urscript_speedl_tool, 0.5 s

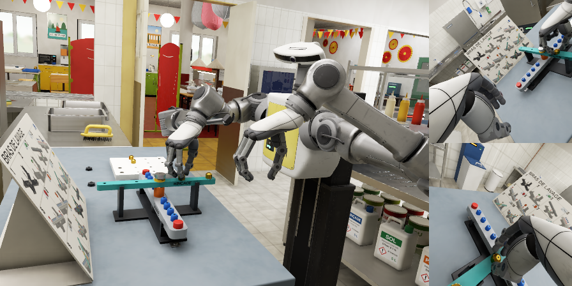R -68 316 953, 0 100 0, -61 0 -79, 18, tips 15 30 134, 28 63 135, 6 67 135, -11 46 61. L 116 221 708, 0 100 0, 99 0 12, 36, tips 14 -24 134, 25 -77 135, 7 -77 135, -11 -77 131. Base. Camera 440, 2 23 97, 100 -9 0

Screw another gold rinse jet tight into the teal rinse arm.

speedl(in_tool([-0.097, -0.038, -0.062, 0.00, 0.00, 0.05]), a=5) # right
rq_move(182) # right
set_thumb([-0.001, 0.003, 0.001]) # right
set_index([-0.005, 0.011, 0.002]) # right
set_middle([0.002, 0.005, 0.000]) # right
set_ring([0.000, -0.003, 0.015]) # right
speedl(in_tool([0.000, 0.000, 0.000, 0.00, 0.00, 0.00]), a=5) # left
rq_move(165) # left
set_thumb([0.000, 0.000, 0.000]) # left
set_index([0.000, 0.000, 0.000]) # left
set_middle([0.000, 0.000, 0.000]) # left
set_ring([0.000, 0.000, 0.000]) # left
set_base([0.000, 0.000, 0.000])
